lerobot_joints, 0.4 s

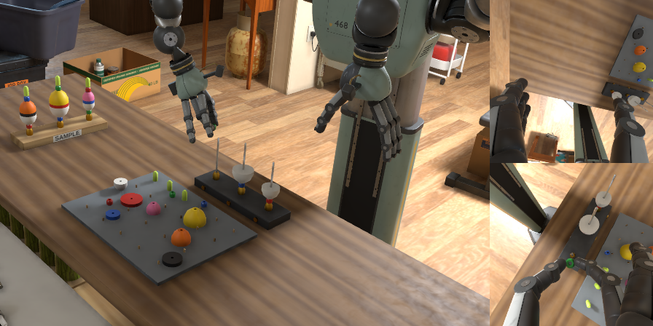R joints 105 73 -119 121 -63 24 116, 373 -258 181, -19 46 -87, 92 38 0, 11, tips 0 -17 146, 23 90 138, 0 12 147, -23 95 135. L joints 132 31 -125 103 -71 32 -113, 527 189 346, 0 0 -100, 0 -100 0, 126, tips 0 76 145, 23 -74 147, 0 -74 147, -23 -74 147. Torso joints 797. Base. Camera 1559 603 844, -75 -47 -46, -57 82 8
{"right_j1.pos": 105.3, "right_j2.pos": 72.8, "right_j3.pos": -118.7, "right_j4.pos": 120.9, "right_j5.pos": -62.7, "right_j6.pos": 23.7, "right_j7.pos": 116.4, "right_grip.pos": 9, "right_thumb_x.pos": 0.0, "right_thumb_y.pos": -16.9, "right_thumb_z.pos": 145.6, "right_index_x.pos": 23.0, "right_index_y.pos": 89.9, "right_index_z.pos": 138.5, "right_middle_x.pos": 0.0, "right_middle_y.pos": 11.5, "right_middle_z.pos": 147.1, "right_ring_x.pos": -23.0, "right_ring_y.pos": 95.4, "right_ring_z.pos": 135.4, "left_j1.pos": 131.9, "left_j2.pos": 30.5, "left_j3.pos": -124.6, "left_j4.pos": 103.5, "left_j5.pos": -71.2, "left_j6.pos": 31.7, "left_j7.pos": -112.7, "left_grip.pos": 100, "left_thumb_x.pos": 0.0, "left_thumb_y.pos": 75.7, "left_thumb_z.pos": 144.9, "left_index_x.pos": 23.0, "left_index_y.pos": -74.0, "left_index_z.pos": 146.5, "left_middle_x.pos": 0.0, "left_middle_y.pos": -74.0, "left_middle_z.pos": 146.5, "left_ring_x.pos": -23.0, "left_ring_y.pos": -74.0, "left_ring_z.pos": 146.5, "t1.pos": 797.0, "forward.pos": 0.0, "left.pos": 0.0, "turn_left.pos": 0.0}

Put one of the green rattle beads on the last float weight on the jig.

{"right_j1.pos": 103.3, "right_j2.pos": 70.8, "right_j3.pos": -118.6, "right_j4.pos": 121.7, "right_j5.pos": -60.8, "right_j6.pos": 22.1, "right_j7.pos": 118.8, "right_grip.pos": 0, "right_thumb_x.pos": 0.0, "right_thumb_y.pos": -11.2, "right_thumb_z.pos": 143.7, "right_index_x.pos": 23.0, "right_index_y.pos": 90.1, "right_index_z.pos": 138.3, "right_middle_x.pos": 0.0, "right_middle_y.pos": 4.0, "right_middle_z.pos": 144.3, "right_ring_x.pos": -23.0, "right_ring_y.pos": 95.9, "right_ring_z.pos": 135.0, "left_j1.pos": 131.9, "left_j2.pos": 30.5, "left_j3.pos": -124.6, "left_j4.pos": 103.5, "left_j5.pos": -71.2, "left_j6.pos": 31.7, "left_j7.pos": -112.7, "left_grip.pos": 100, "left_thumb_x.pos": 0.0, "left_thumb_y.pos": 75.7, "left_thumb_z.pos": 144.9, "left_index_x.pos": 23.0, "left_index_y.pos": -74.0, "left_index_z.pos": 146.5, "left_middle_x.pos": 0.0, "left_middle_y.pos": -74.0, "left_middle_z.pos": 146.5, "left_ring_x.pos": -23.0, "left_ring_y.pos": -74.0, "left_ring_z.pos": 146.5, "t1.pos": 797.0, "forward.pos": 0.0, "left.pos": 0.0, "turn_left.pos": 0.0}
